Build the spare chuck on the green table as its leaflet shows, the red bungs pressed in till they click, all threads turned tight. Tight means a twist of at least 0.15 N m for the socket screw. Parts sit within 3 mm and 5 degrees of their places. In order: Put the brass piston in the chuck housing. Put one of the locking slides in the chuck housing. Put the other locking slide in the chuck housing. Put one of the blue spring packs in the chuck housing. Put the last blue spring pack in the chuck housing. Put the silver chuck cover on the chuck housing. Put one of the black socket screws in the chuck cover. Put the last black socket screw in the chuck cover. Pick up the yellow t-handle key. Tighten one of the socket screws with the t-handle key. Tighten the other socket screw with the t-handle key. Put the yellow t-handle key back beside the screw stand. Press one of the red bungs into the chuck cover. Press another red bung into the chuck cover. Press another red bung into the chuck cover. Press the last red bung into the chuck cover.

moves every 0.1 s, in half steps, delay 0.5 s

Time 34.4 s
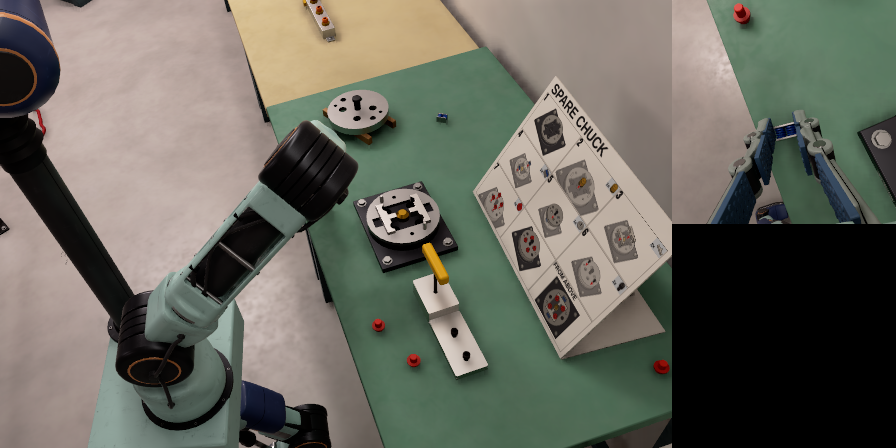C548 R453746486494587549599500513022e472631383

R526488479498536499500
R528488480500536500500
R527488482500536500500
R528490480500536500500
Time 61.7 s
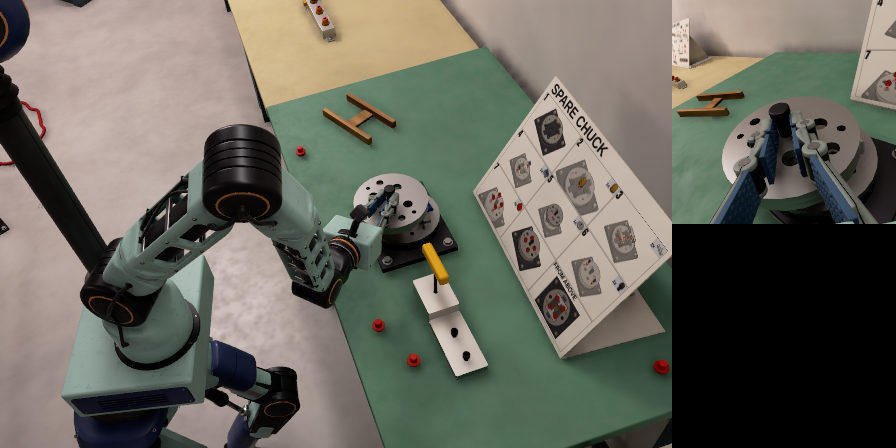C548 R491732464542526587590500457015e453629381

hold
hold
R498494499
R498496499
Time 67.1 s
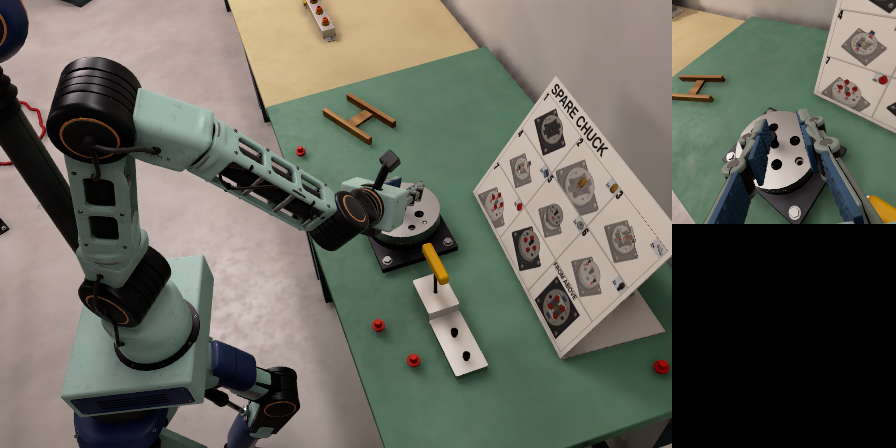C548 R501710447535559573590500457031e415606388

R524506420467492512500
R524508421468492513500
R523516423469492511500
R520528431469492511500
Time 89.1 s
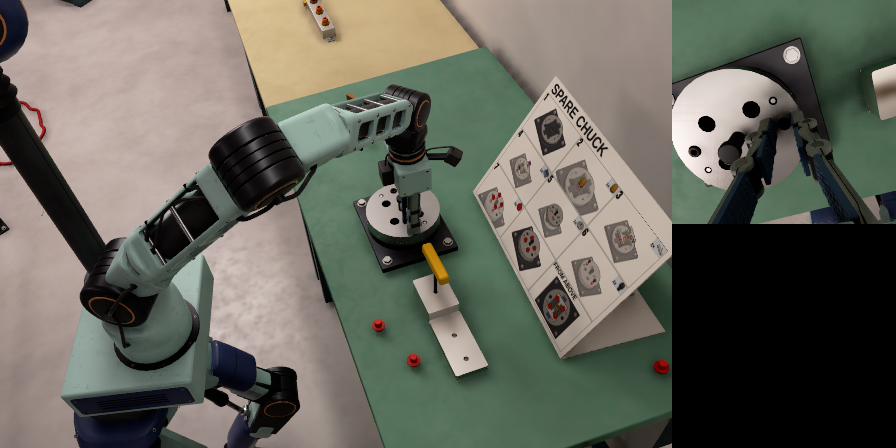C548 R503737454500600500524500403020e456631388

R495454490500528500505
R493458483500534500500
R491462476500534500506
R490470472499534502500
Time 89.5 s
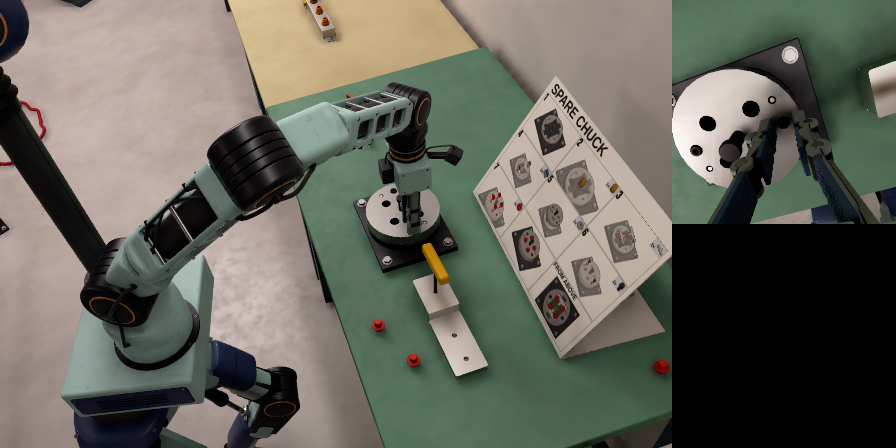C548 R503735454500600500522500402020e456631388

R487474468499534502503
R487480468499534502500
R487482468500534500504e471482484
R490484467500534500500e480490477
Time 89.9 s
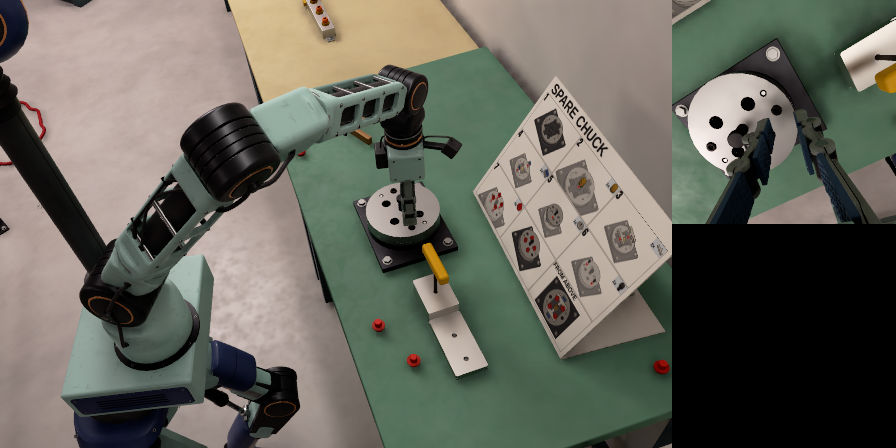C548 R501725451501600500500500400027e449625387

R492484466499534502503e483492474
R495484465499534502500e487496475
R500484466500534500503e487498475
R504484468500534500500e492500474
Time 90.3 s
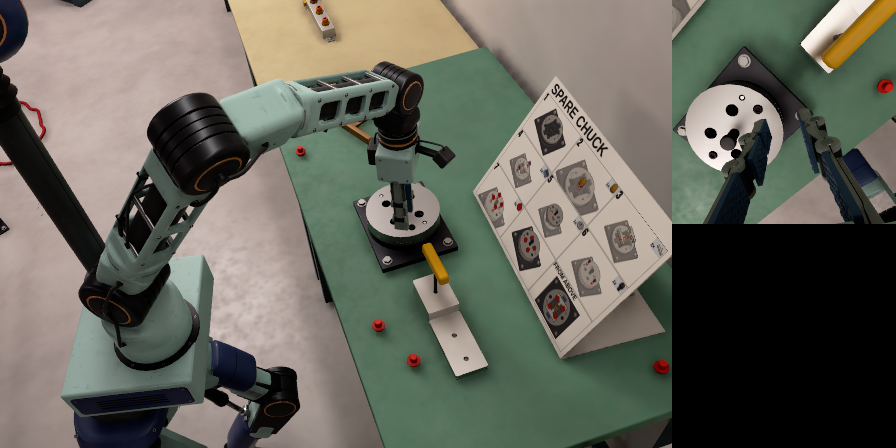C548 R499720444500600500474500403034e442619385

R508484469499534502500e497502478
R515484467499534502500e494500485
R519484468500534500500
R522484471500534500500
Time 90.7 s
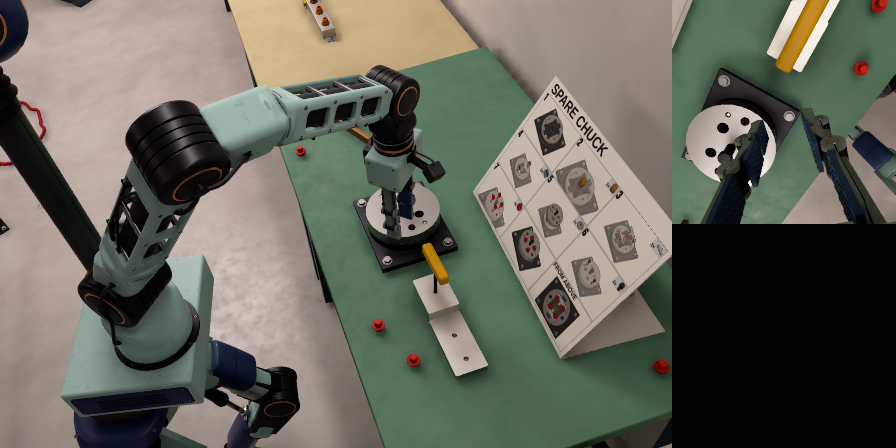C548 R497717438500600500453500412039e437617380

R524484472499534502500e505504491
R528486471499536502500e514512483
R531490470500536500500e513512487
R533500471500532500500
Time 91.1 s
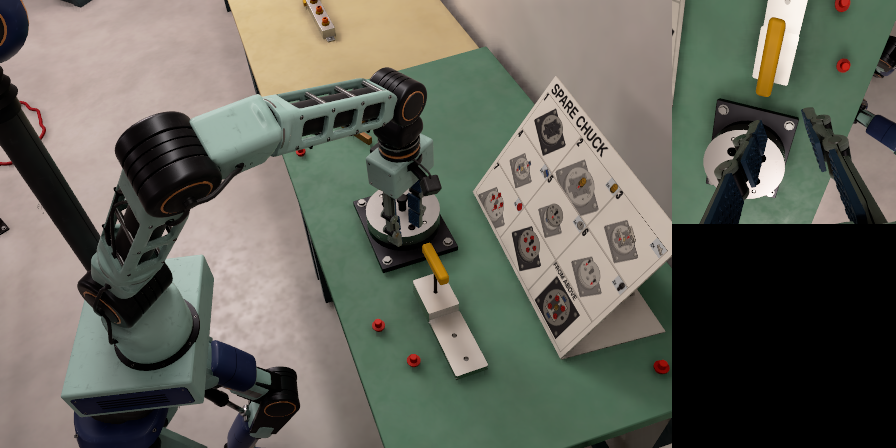C548 R500713430500600500429500430042e435617375

R530510474500528500500
R520520483500522500500
R506524494500512500500
R501516498
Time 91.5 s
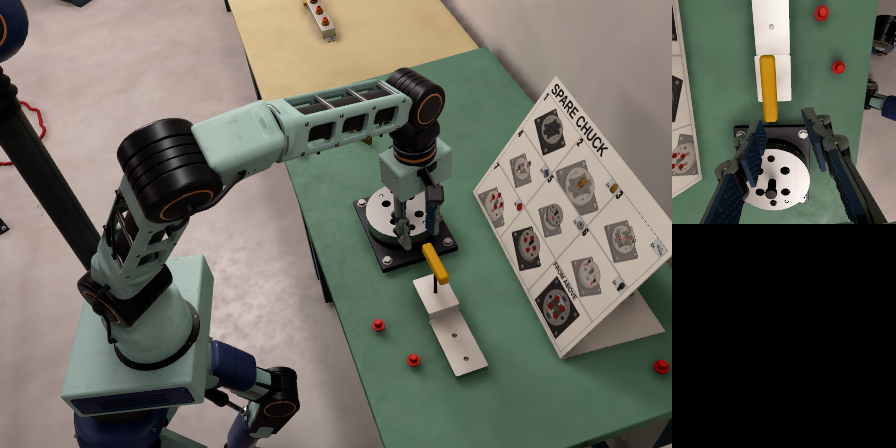C548 R506709423500600500412500452042e436617373

R500506500499502497500
R500500500
R500498500500500500500
hold
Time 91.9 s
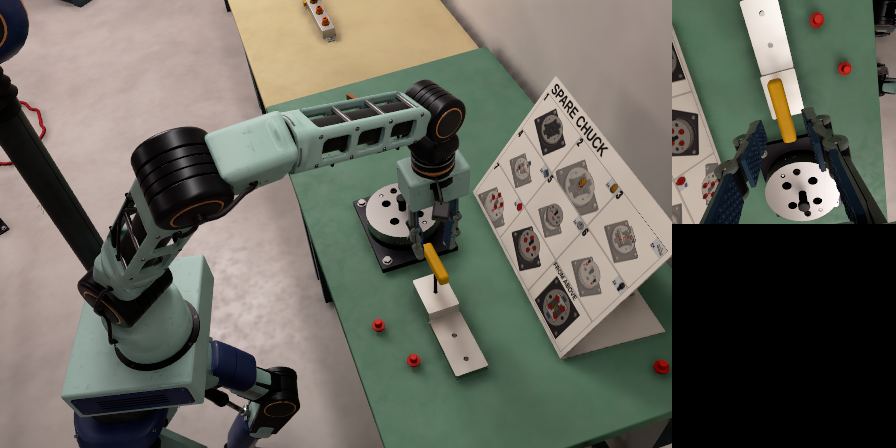C548 R511712419500600500405500468042e439620372

R500502500500500500497
R499512502500498500500
R501524503
R502538501
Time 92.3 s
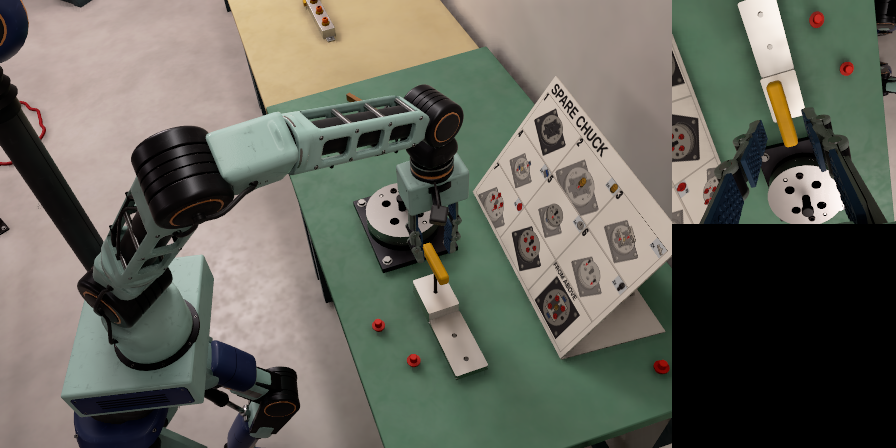C548 R511714419500600500404500471042e439620373

R500544500
R499538502
R499524502
R500512500
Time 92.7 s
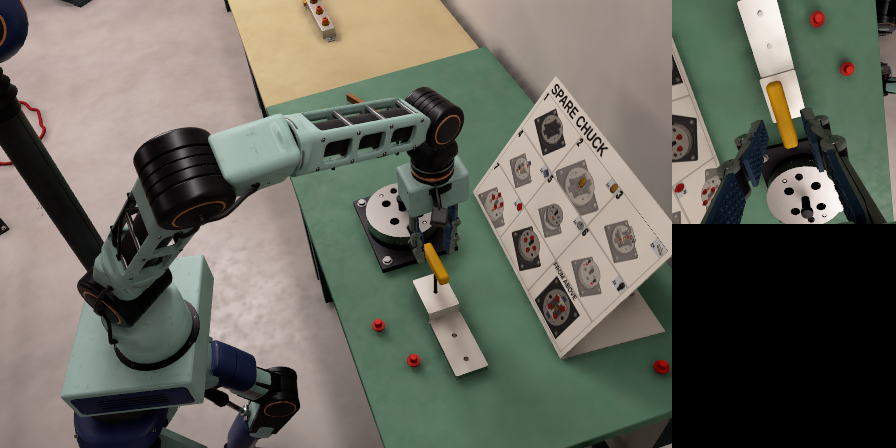C548 R511715419500600500405500470039e440620372

hold
hold
hold
R500500500500500500460
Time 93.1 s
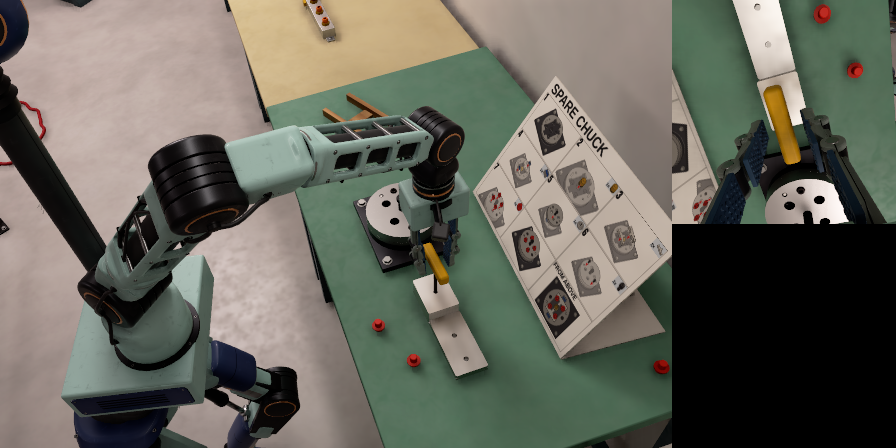C548 R511724419500600500405500470039e443623372

hold
hold
hold
hold
hold
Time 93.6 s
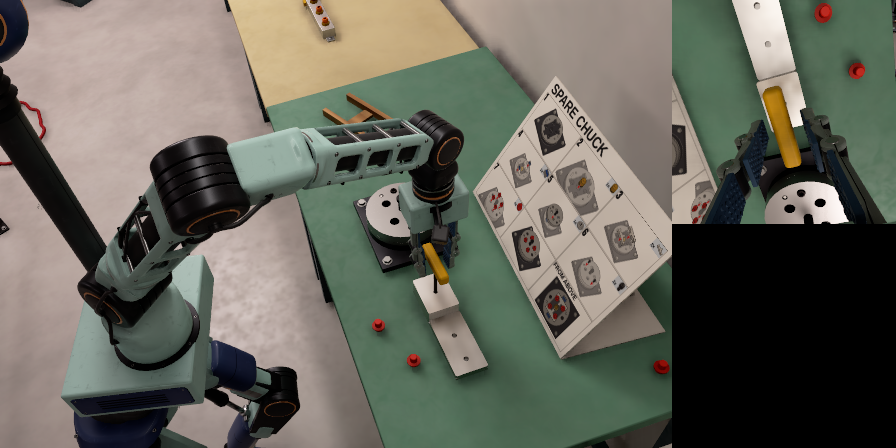C548 R511725419500600500405500470039e443623372

hold
hold
R500478500
R500456500500496500500
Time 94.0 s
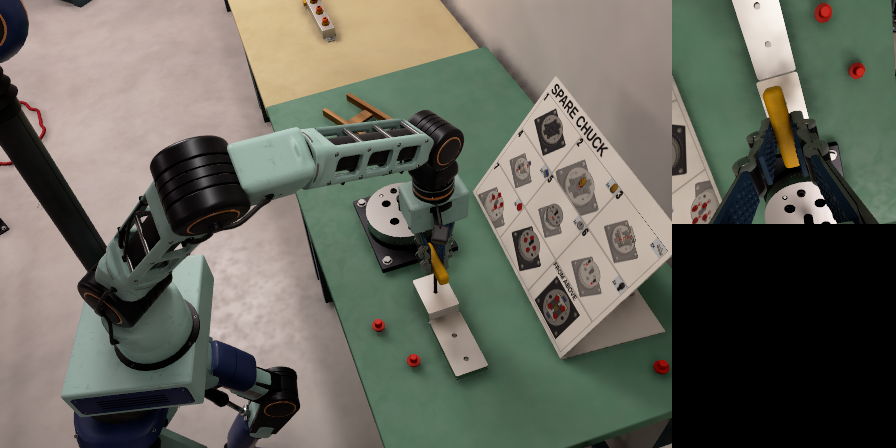C548 R511725419500600500405500470017e443623372

R499440502500478500500
R498442508500458500500
R495456515500434500500
R494472523498416499500e514514483
R495484528498412499500
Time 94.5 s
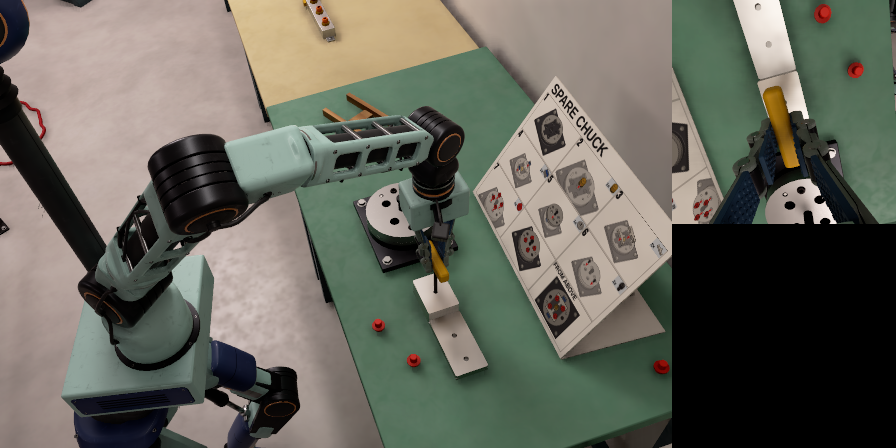C548 R511721419500600500405500469017e443622372

R495488528500412500500
R493490529500410500500
R493492527500410500500
R496492526500410500500
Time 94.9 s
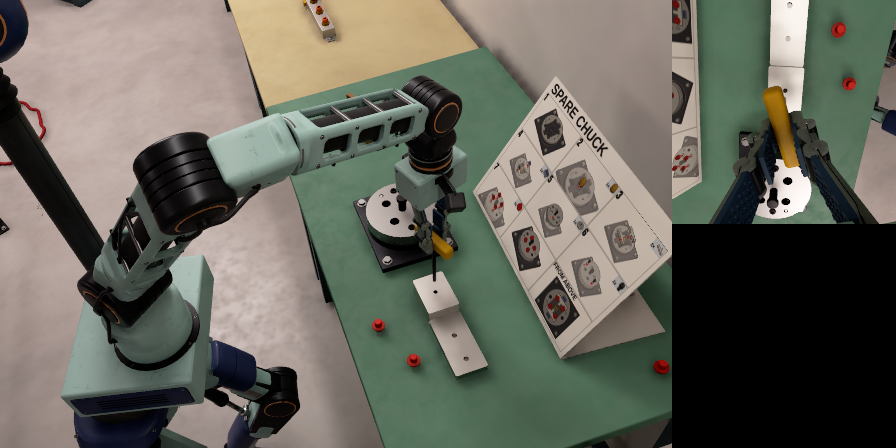C548 R510711421500600500419501441017e440621371

R496492526500408500500
R493494527500410500500
R493494527501410498500e528530492
R494494525501410498500
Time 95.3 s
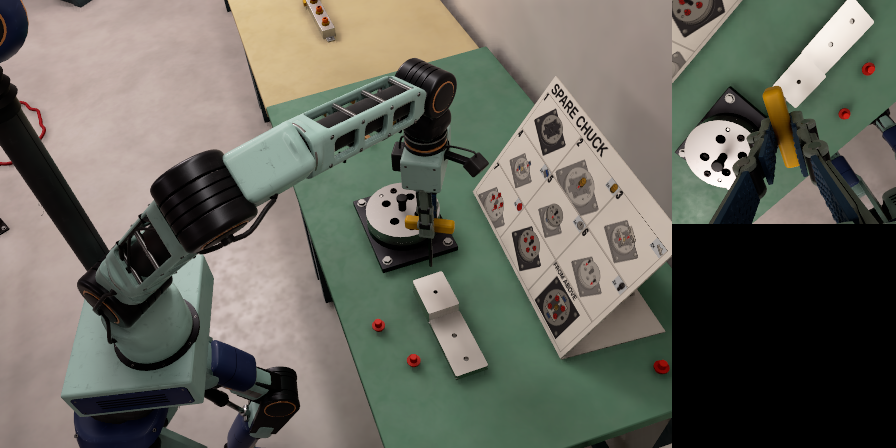C548 R509708428500600500483500402017e444625368

R494496523500410500500
R494496525500412500500
R495496528500410500500
R495496528501408498500
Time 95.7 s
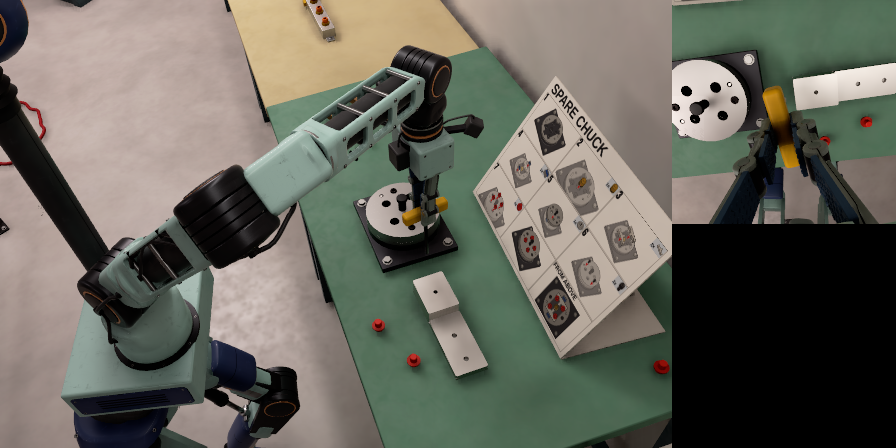C548 R508706434500600500550500413017e450630367

R494498525501410498500
R494498525498412499500e528532511
R495498528498412499500
R494502532500408500500
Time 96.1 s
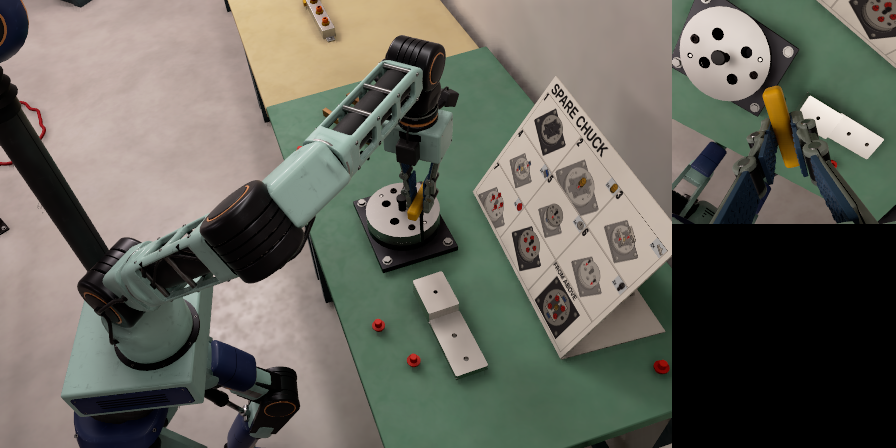C548 R507705439500600500590500457017e455637366

R493504529500410500500
R493510529501410498500
R495516528501416498500
R496520518500438500500e518530510
